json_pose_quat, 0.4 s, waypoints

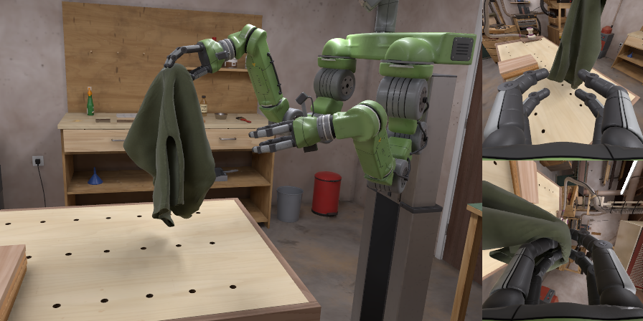R 687 13 1411, 93 14 -34, 34 6 94, 0, tips 18 -2 146, 18 14 149, -18 12 148, -18 -5 146. L 501 244 1261, 79 -54 -28, -57 -82 -1, 44, tips 18 30 147, 18 -30 146, -18 -30 146, -18 30 146. Base. Camera 832 1226 1478, -27 -93 -25, -96 27 5
{"right": {"position": [0.687, 0.013, 1.411], "rotation": [0.375, 0.533, 0.622, 0.433], "gripper": 0.000, "thumb": [0.018, -0.002, 0.146], "index": [0.018, 0.014, 0.149], "middle": [-0.018, 0.012, 0.148], "ring": [-0.018, -0.005, 0.146]}, "left": {"position": [0.501, 0.244, 1.261], "rotation": [0.175, 0.763, -0.238, 0.575], "gripper": 0.044, "thumb": [0.018, 0.030, 0.147], "index": [0.018, -0.030, 0.146], "middle": [-0.018, -0.030, 0.146], "ring": [-0.018, 0.030, 0.146]}, "base": [0.000, 0.000, 0.000]}

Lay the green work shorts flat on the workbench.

{"right": {"position": [0.693, 0.014, 1.412], "rotation": [0.409, 0.580, 0.577, 0.404], "thumb": [0.018, 0.031, 0.122], "index": [0.018, -0.038, 0.108], "middle": [-0.018, -0.039, 0.108], "ring": [-0.018, 0.039, 0.109]}, "left": {"rotation": [0.175, 0.763, -0.239, 0.575], "index": [0.018, -0.030, 0.147], "middle": [-0.018, -0.030, 0.147], "ring": [-0.018, 0.030, 0.147]}}
